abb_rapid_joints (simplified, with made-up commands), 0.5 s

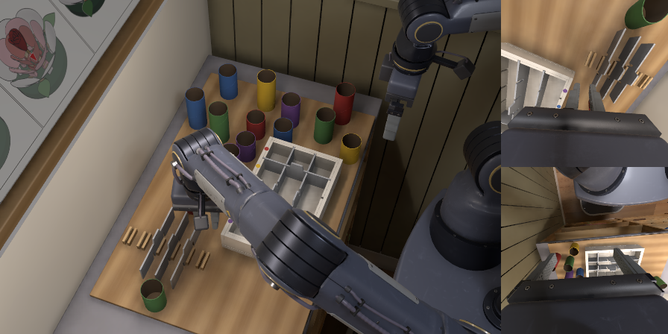R joints -18 -16 4 118 -18 85 25, 260 -212 261, 0 0 -100, 1 100 0, 110. L joints -14 52 14 73 -32 68 -35, 546 33 89, 0 0 -100, 96 29 0, 17. Torso joints 501. Base. Camera 235 605 1183, 21 -54 -82, -94 -34 -1
T_ROB_R: MoveAbsJ [-17.7,-15.7,4.1,117.7,-17.5,85.4,24.5], v10, fine, tool0;
T_ROB_R: g_MoveTo 110.0;
T_ROB_L: MoveAbsJ [-13.7,51.7,13.8,73.2,-31.5,67.8,-35.0], v10, fine, tool0;
T_ROB_L: g_MoveTo 17.3;
Set_torso [500.8];
Set_base [0.0,0.0,0.0];

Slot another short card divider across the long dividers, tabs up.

T_ROB_L: MoveAbsJ [-7.5,52.5,16.4,69.6,-34.3,69.6,-55.6], v150, fine, tool0;
Set_base [0.1,0.0,0.0];
